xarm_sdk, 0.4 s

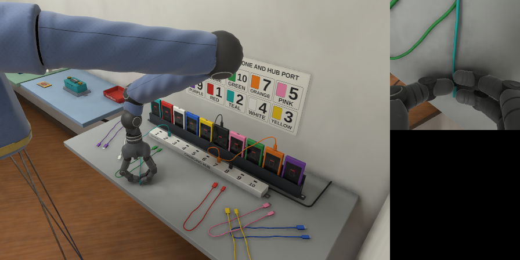R 476 -173 857, -8 -17 -98, 81 -59 4, 0, tips 0 -13 158, 15 7 160, -15 12 160. Base. Camera 39 -950 1661, 58 61 -54, 73 -69 1
arm.set_servo_cartesian([475.6, -173.1, 857.4, 177.7, 10.5, 53.6])
arm.set_gripper_position(0)
arm.move_thumb(0.0, -13.2, 158.4)
arm.move_index(15.2, 6.7, 160.1)
arm.move_middle(-15.2, 11.7, 159.9)
base.move(0.0, 0.0, 0.0)

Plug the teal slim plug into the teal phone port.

arm.set_servo_cartesian([476.0, -172.8, 859.9, 177.7, 10.5, 53.6])
arm.set_gripper_position(2)
arm.move_thumb(0.0, -10.4, 157.0)
arm.move_index(15.2, 4.7, 158.6)
arm.move_middle(-15.2, 8.4, 158.3)
